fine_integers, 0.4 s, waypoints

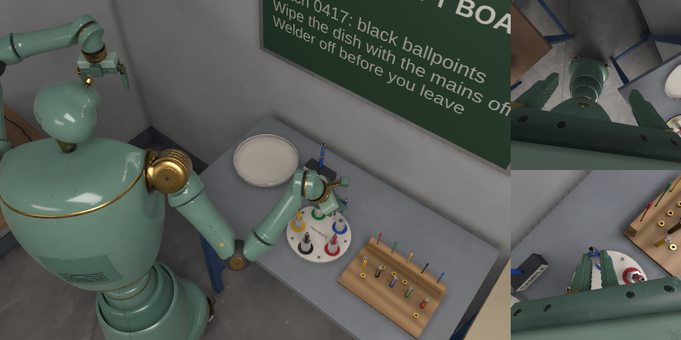R 84 -725 1002, 18 -60 -78, -96 -26 -2, 14. L 412 -1 1201, 0 0 -100, 0 -100 0, 110. Base. Camera -675 -495 2166, 61 2 -79, 0 -100 -3
8410,-72543,100237,20991,-16101,7496,1377,41197,-148,120102,-31415,-5,14,11000,0,0,0

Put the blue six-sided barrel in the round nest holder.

7759,-72866,98288,20801,-14903,8635,0,41168,-136,120076,-31416,-4,7,11000,10,7,6
